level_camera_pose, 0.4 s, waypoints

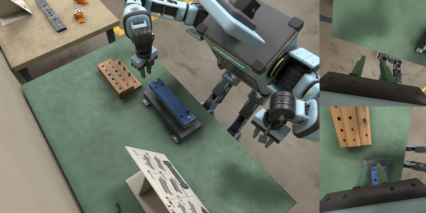R -87 877 785, 0 100 0, 72 0 70, 24. L 346 855 435, 0 100 -1, -65 1 76, 42. Base. Camera 1028, -2 82 57, 100 3 0
R478719446500600500572500570024 L586714359500600499435501576042 B500500500

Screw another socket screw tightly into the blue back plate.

R466719459500600500508500600024
